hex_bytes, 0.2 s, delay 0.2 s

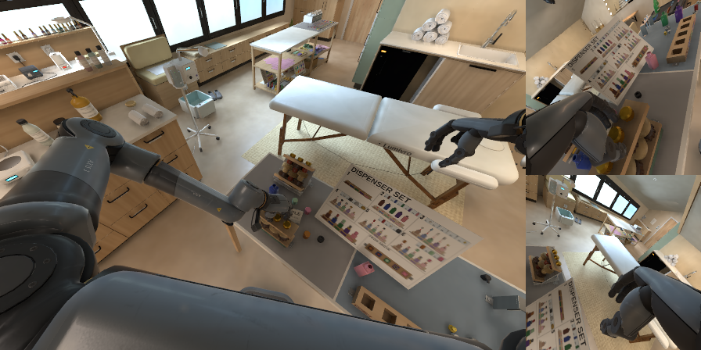R 463 333 323, 0 100 0, 8 0 100, 40, tips 16 19 124, 26 75 124, 6 75 125, -13 40 67. L 56 624 276, 0 100 0, -95 0 -31, 38, tips 17 -20 123, 26 -74 124, 6 -74 124, -13 -40 63. Base. Camera 1649, 0 79 61, 100 0 0

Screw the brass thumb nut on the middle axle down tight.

80080080080080080094B8008008008008008008008008008008008007FD7EB80680B7F330DA118048148008017D98008007E6806800800800800800800
